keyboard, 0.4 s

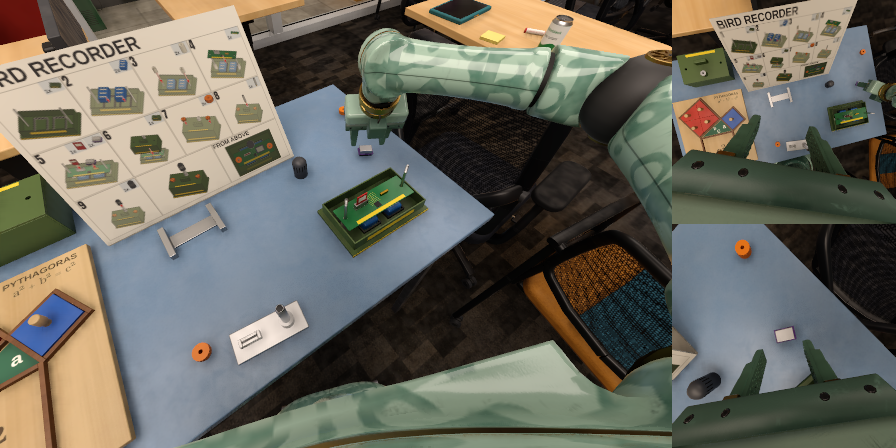R 71 400 481, -2 94 35, 100 0 7, 52. L -266 35 199, -6 94 34, 98 0 18, 64. Base. Camera 468, 0 84 54, 100 0 0

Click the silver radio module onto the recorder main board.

R> d1 f6 w4
